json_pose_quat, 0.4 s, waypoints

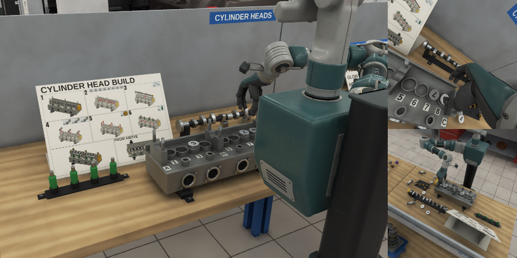R 453 -126 197, 1 1 -100, 100 -7 1, 46, tips 15 16 124, 24 77 125, 6 77 125, -10 42 60, -22 39 55. Base. Camera -462 587 640, 79 -44 -42, -48 -88 3
{"arm": {"position": [0.453, -0.126, 0.197], "rotation": [0.001, -0.731, -0.683, -0.007], "gripper": 0.046, "thumb": [0.015, 0.016, 0.124], "index": [0.024, 0.077, 0.125], "middle": [0.006, 0.077, 0.125], "ring": [-0.010, 0.042, 0.060], "little": [-0.022, 0.039, 0.055]}, "base": [0.000, 0.000, 0.000]}

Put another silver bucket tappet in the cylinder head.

{"arm": {"position": [0.492, -0.181, 0.217], "rotation": [-0.002, -0.841, -0.541, -0.006], "gripper": 0.047, "index": [0.024, 0.078, 0.125], "ring": [-0.010, 0.040, 0.066], "little": [-0.021, 0.039, 0.058]}}
